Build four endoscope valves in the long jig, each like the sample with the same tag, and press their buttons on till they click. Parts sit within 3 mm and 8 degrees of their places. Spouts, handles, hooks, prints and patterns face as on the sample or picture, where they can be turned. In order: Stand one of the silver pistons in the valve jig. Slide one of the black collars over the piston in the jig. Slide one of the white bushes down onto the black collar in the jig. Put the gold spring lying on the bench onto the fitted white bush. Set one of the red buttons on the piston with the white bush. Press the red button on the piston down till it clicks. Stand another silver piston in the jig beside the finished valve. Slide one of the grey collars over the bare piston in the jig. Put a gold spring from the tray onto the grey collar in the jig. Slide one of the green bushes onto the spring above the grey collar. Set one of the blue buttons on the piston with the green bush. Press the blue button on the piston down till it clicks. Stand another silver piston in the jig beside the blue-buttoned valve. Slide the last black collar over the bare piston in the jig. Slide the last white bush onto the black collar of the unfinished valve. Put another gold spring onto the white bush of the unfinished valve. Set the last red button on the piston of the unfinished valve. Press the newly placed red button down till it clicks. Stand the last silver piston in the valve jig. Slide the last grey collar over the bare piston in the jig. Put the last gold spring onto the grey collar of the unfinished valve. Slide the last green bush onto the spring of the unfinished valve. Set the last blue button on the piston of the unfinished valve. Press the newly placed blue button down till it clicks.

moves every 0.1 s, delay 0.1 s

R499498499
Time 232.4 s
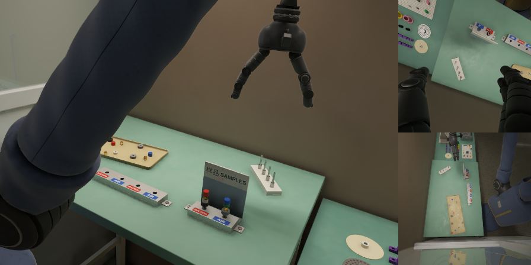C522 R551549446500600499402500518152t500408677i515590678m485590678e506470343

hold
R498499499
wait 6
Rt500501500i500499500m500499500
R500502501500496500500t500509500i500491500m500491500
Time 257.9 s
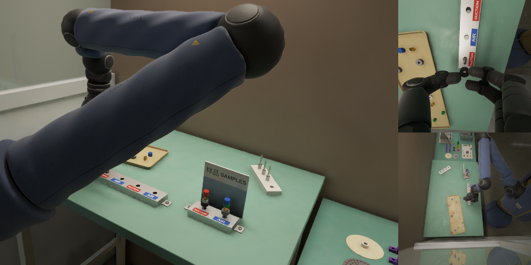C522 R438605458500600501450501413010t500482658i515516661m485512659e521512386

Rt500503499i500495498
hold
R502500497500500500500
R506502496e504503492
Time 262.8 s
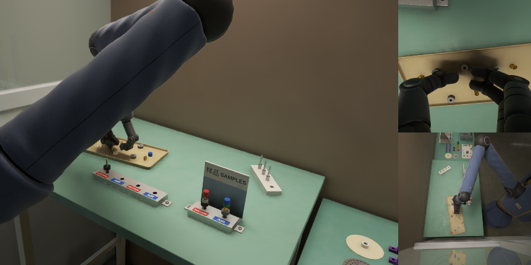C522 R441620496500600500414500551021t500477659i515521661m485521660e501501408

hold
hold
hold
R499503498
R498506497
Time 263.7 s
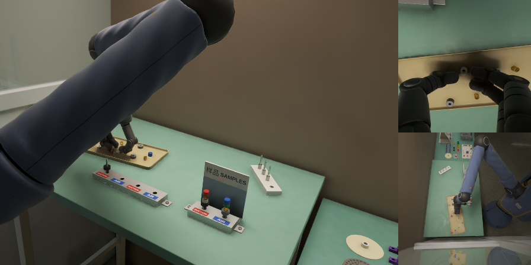C522 R440623496500600500414500551020t500477659i515519658m485521660e502503409

Ri500503503
hold
Ri500505505
Ri500505506
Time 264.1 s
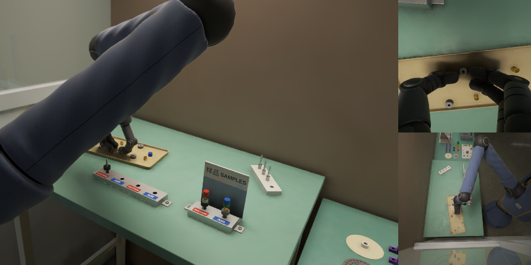C522 R440623496499600500414499551020t500477659i515518656m485521660e502503409

Ri500506507
hold
Ri500507508
Ri500507508
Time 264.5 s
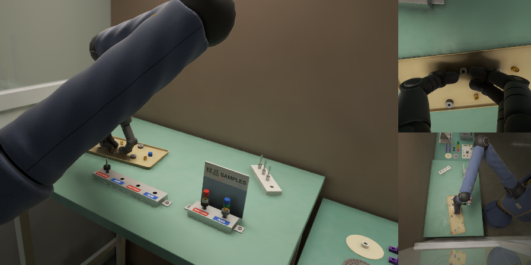C522 R440623496499600500414499551020t500477659i515519657m485521660e502503409

Ri500508508
Ri500508508
Ri500509508
hold
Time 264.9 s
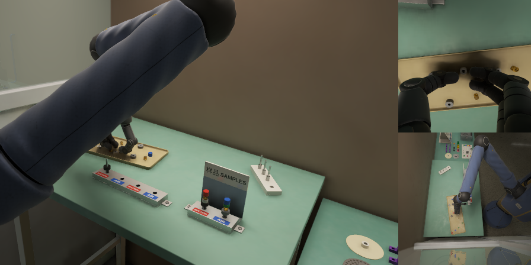C522 R440623496499600500414499551020t500477659i515519658m485521660e502503409

Ri500510509
R501506498
R501507498t500506499i500499504m500495500
R502509498i500497502
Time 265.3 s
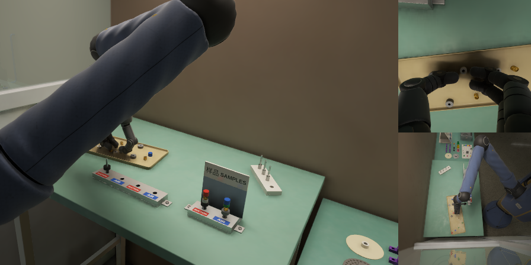C522 R441622496499600500414499551020t500477659i515519659m485521660e502503409

R502510497t500505500i500496502m500495500
Rt500504500i500498503m500495500
R501505499i500498502m500496500
hold
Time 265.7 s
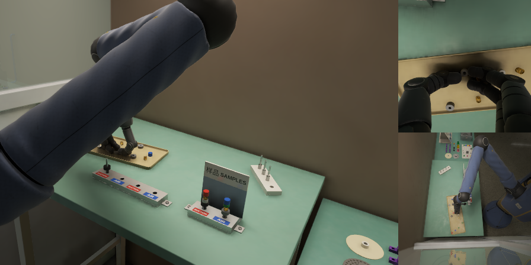C522 R441625496499600500414499551009t500483658i515515660m485515660e502504409

Rt500499500i500499500m500499500
Rt500501499i500498499m500499499
hold
Rt500502499i500497499m500499499
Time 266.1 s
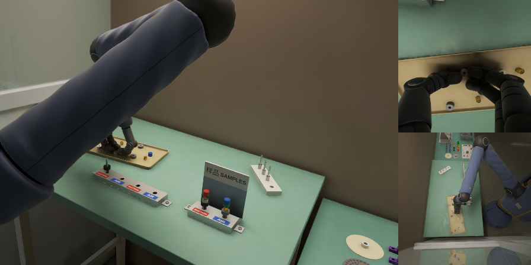C522 R441625496500600500414500551007t500484658i515514659m485513659e502504409

Rm500499500
hold
hold
R500493498
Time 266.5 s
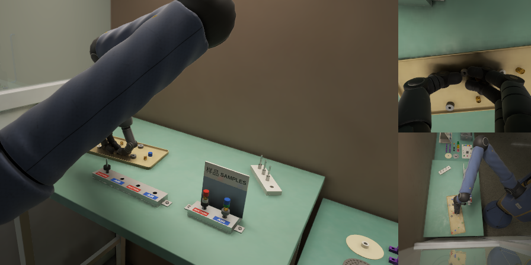C522 R441625496500600500414500551006t500484658i515514659m485512659e502504409

R500485497500498500500
R499477490500489500500m500499500
R497474480500478499500t500502500
R496476470500467499500
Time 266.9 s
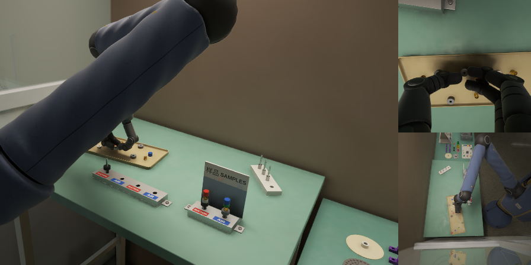C522 R441617492500600500407500535006t500484658i515514660m485511659e502499403

R496480465500460500500t500503499
R496483463500457500500m500499500
R496484463499456499500i500496499
R496485462499456499500
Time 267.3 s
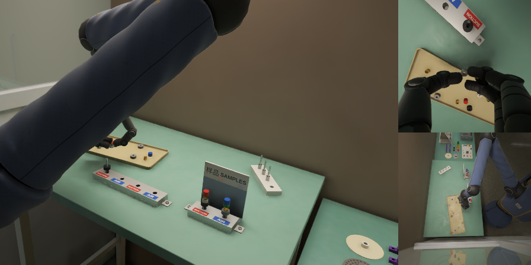C522 R440609476500600501404500472005t500484658i515514660m485510659e506495390

R496487463499457500500
R497490466499461500500
R497493471499466499500
R497499478499474499500
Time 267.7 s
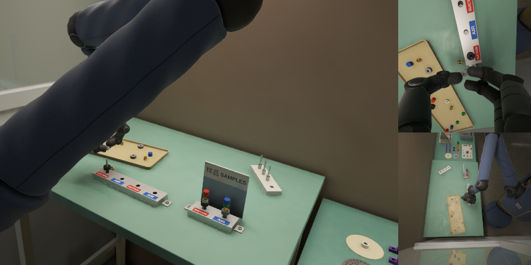C522 R439605461500600501437500422005t500484658i515514660m485510659e509493377

R498503485499483500500
R499503492500492500500
R499500497500498500500
Rt500502499i500497499
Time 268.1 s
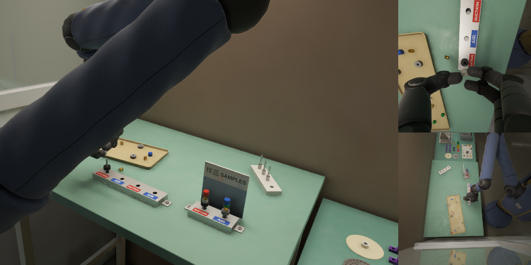C522 R439607457500600500450500413005t500484658i515514660m485510659e510493375

R499498499
hold
hold
hold
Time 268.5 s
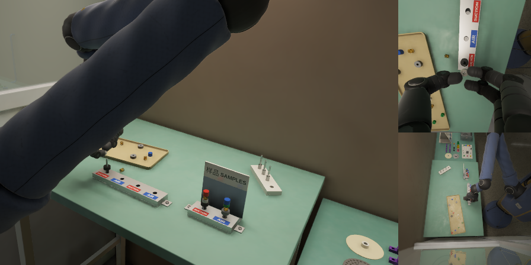C522 R439606457500600500450500413005t500484658i515514661m485510659e510493375

R503501497
R506503495
R505503496
R502502497
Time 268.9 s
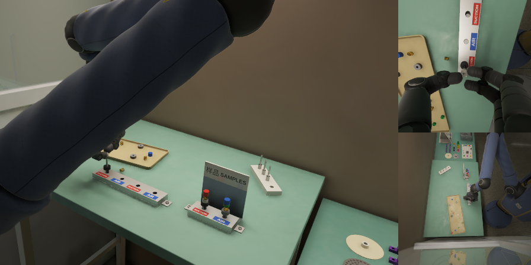C522 R441608456500600500450500413005t500484658i515514661m485510659e512495374

R500502498
R499502499
R499502499
R499501499
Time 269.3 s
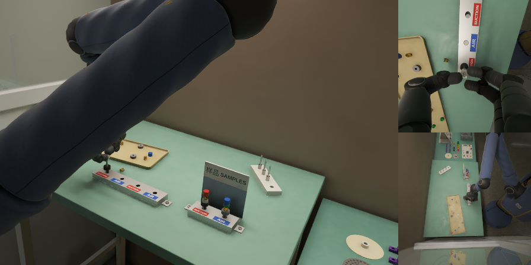C522 R441609456500600500450500413005t500484658i515514661m485510659e512496375

R499501499
R498501500
R499501499
R499501499
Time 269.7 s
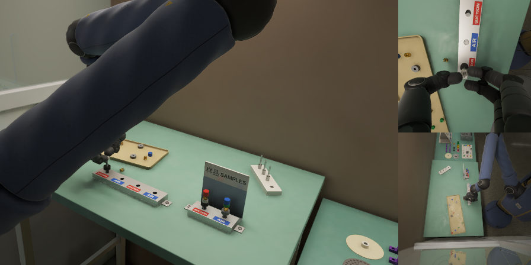C522 R441610456500600500450500413005t500484658i515514661m485510659e512496375

hold
hold
hold
R500503498
R500508498
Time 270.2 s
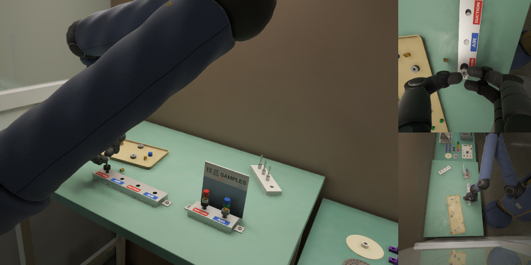C522 R441611456500600500450500413005t500484658i515514661m485510659e513497376

R499508499
R499506499
R499504499
R499502499
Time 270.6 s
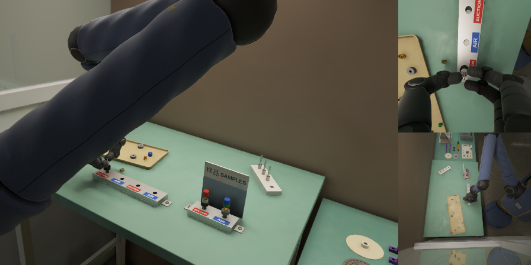C522 R441615456500600500450500413005t500484658i515514661m485510659e513498378

R499500499
hold
R499499499
hold
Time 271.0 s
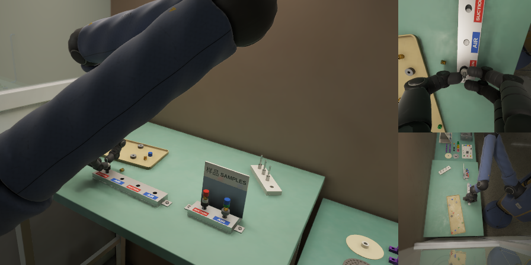C522 R441616456500600500450500413005t500484658i515514661m485510659e513498378

hold
Rt500501500
R499500499i500499500
R499499499t500499500i500501500m500501500
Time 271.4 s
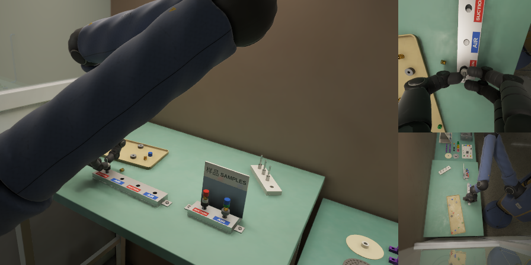C522 R441616456500600500450500413005t500484659i515514660m485510659e513498378

R499496499t500498500i500503500m500503500
R499489499t500496500i500504500m500504500
R500481499500498500500t500496500i500504500m500506500
R502479501501487500500t500498500m500506501
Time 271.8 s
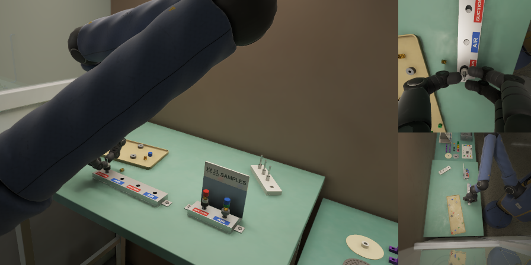C522 R441613456500600500450500413010t500481659i515516660m485513659e513497376

R505483503501475500500
R507490506501465501500
R508495508502459502500
R509498507502458503500
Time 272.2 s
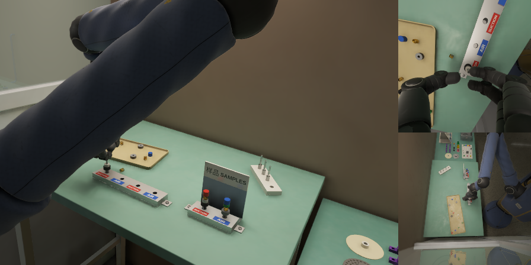C522 R444607459498600501491501400015t500480659i515518661m485518660e513496372

R509499507501459503500e503503496
R508500507501459502500
R508501507501459502500
R508508508500458503500
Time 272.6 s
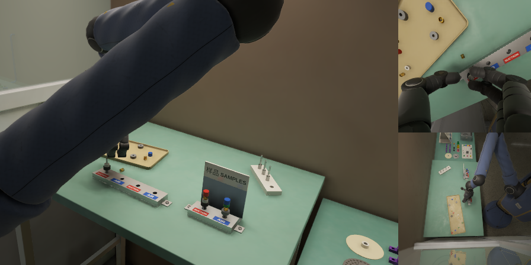C522 R447607463492600499552503415015t500480659i515518661m485518660e513496372

R509516508499457503500
R508520507499460502500
R506518507500465501500
R504516504501475500500
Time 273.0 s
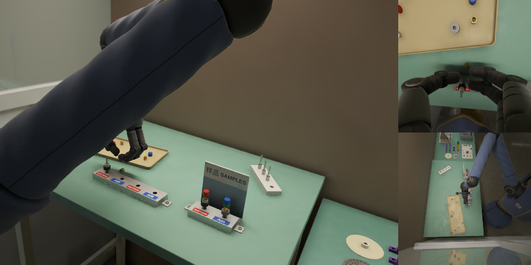C522 R451615467490599492592506461015t500480659i515518661m485518660e509494379

R502514501501485500500
R501508499501493500500
R500502499
hold
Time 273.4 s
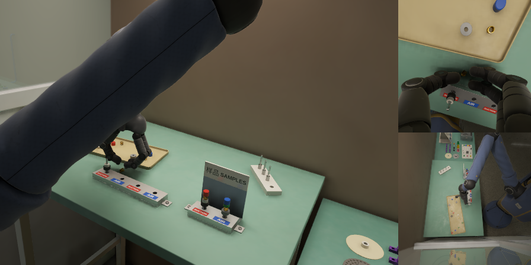C522 R453620467492599490598506480015t500480659i515518661m485518660e509495382

hold
hold
hold
R498502500501501498500
R498506500503502497500
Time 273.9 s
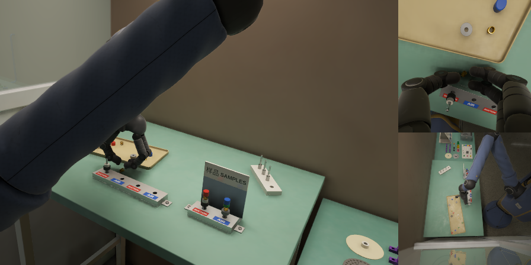C522 R452621468492599491598506480015t500480659i515518661m485518660e508495383

R498507499
R499506498
R499505499
R499504499
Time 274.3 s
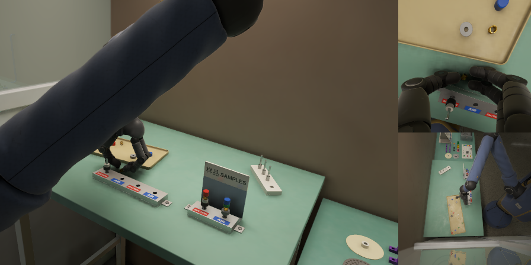C522 R452624468494600493598504479015t500480659i515518661m485518660e509496384

R499503499
R499502499
hold
hold
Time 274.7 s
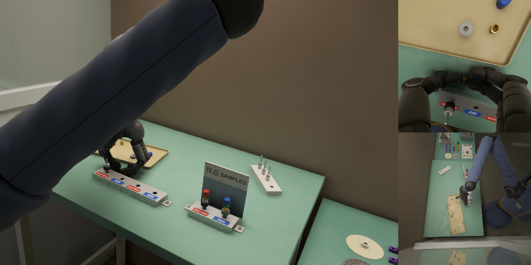C522 R452625468495600494598504478015t500480659i515518659m485518660e509496384

R499500499502500498500t500506500i500497501m500496500
R499500499504499497500i500496501m500495500
R498499499503499498500
Rt500499500i500501501m500499500
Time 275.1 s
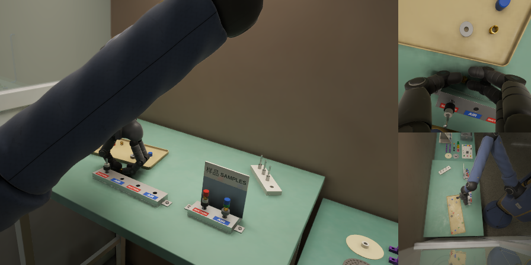C522 R452626468498600497598502479006t500485659i515515660m485514660e509496383

Rt500500499i500499500m500499500
Rt500501499
hold
hold
hold
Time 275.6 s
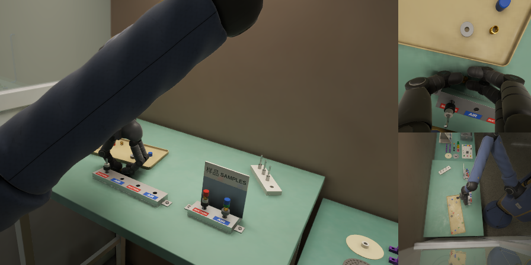C522 R452626468498600497598502479005t500486658i515514659m485513660e509496383

R499497499
R500496499
R500494499
R499491499
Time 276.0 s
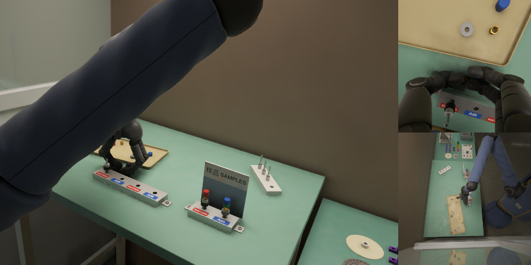C522 R452625468498600497598502479004t500486658i515514659m485513660e509495382

R499489499
R499488499m500499500
R499492499
hold
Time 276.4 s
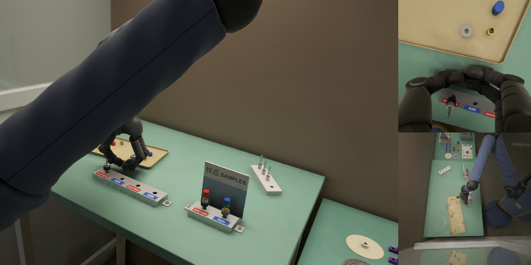C522 R452621468498600498598502479004t500486658i515514659m485513660e508493381

Ri500499500
hold
R499498498500501500500
R499498497500504499500t500499500i500501500m500501500
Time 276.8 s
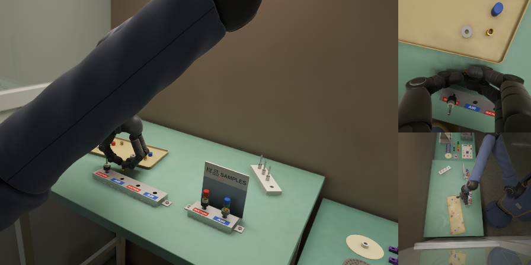C522 R452621468498600497598502479004t500486658i515513659m485512660e508493381

R499499497501507499500t500496500i500504500m500504500
R499500496501510499500t500494501i500505501m500506500
R499500496501512499500
R498499497502510499500
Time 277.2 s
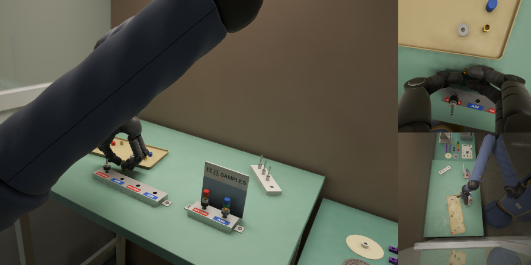C522 R452621467499600498594501467011t500482658i515517660m485516660e509494380

R498499497501507499500
R499499497500504499500i500501500
hold
hold
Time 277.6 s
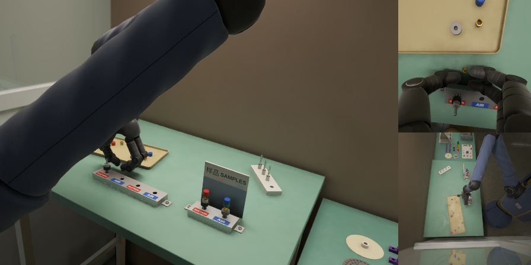C522 R452621466500600500591500458015t500480659i515518660m485518660e509494380

hold
R499504499
R499509499
R500509499
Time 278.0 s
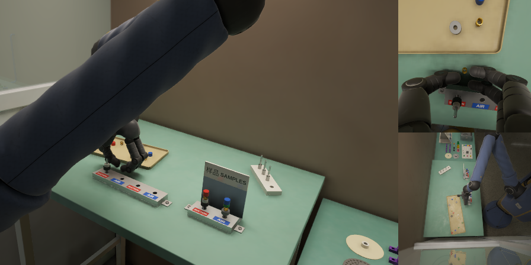C522 R452624466500600500591500459015t500480659i515518660m485518660e509495381

R500505499
R499503499
R499502499
hold
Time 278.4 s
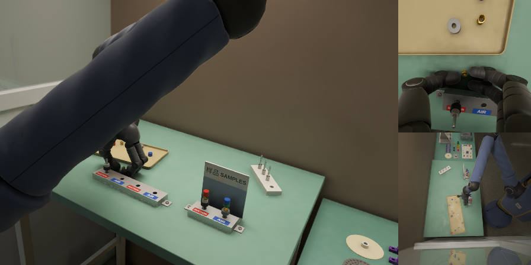C522 R452626466500600500591500459015t500480658i515518660m485518660e510496382

hold
R499500498t500505500i500495500m500496500
R499498498
hold
Rt500499500i500500501m500500501
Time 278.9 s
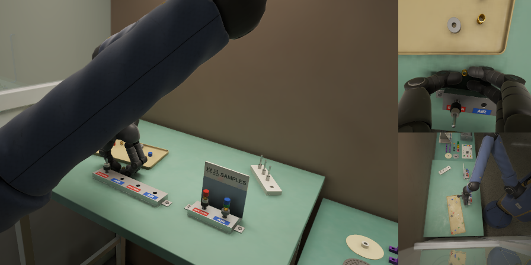C522 R452626466500600500591500459007t500485658i515514660m485515660e510496382

Rt500500499i500499500m500499500
hold
Rt500501500
hold
